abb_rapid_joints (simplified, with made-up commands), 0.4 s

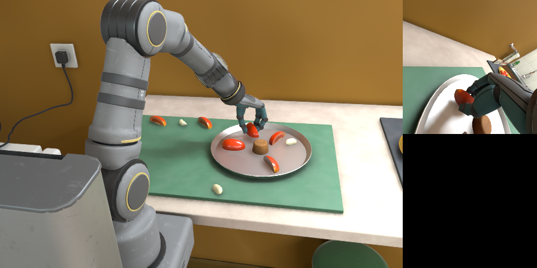R joints 14 20 -1 109 -51 33 85, 495 -183 929, 0 -1 -100, 50 -86 1, 15, tips 12 24 105, 18 51 105, 3 52 106. Torso joints 533. Base. Camera -423 -284 1461, 83 22 -51, 22 -97 -5
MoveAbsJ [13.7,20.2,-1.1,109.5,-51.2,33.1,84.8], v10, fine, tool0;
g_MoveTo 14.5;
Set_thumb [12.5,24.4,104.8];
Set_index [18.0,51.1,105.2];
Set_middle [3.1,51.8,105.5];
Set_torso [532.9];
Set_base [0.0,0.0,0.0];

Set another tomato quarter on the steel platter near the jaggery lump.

MoveAbsJ [13.1,21.9,-1.8,110.1,-52.9,30.9,87.1], v40, fine, tool0;
g_MoveTo 0.4;
Set_thumb [13.5,32.5,102.9];
Set_index [17.7,46.3,103.7];
Set_middle [3.3,49.3,105.1];
Set_base [-0.1,0.0,0.0];
